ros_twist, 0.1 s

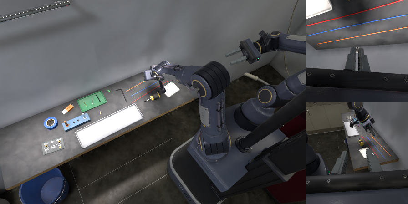R 309 -114 258, 30 90 -31, 95 -30 5, 40. L 533 191 90, 53 -13 -84, 31 95 5, 5. Base. Camera 2 626 966, 38 -34 -86, -58 -81 7

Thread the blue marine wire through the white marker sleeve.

right_twist: {linear: {x: 0.112, y: -0.015, z: -0.061}, angular: {x: -0.65, y: 0.19, z: 0.05}}
right_gripper: {position: 0.014}
left_twist: {linear: {x: -0.003, y: -0.019, z: 0.088}, angular: {x: 0.30, y: -0.51, z: -0.41}}
left_gripper: {position: 0.007}
cmd_vel: {linear: {x: 0.000, y: 0.000}, angular: {z: 0.00}}
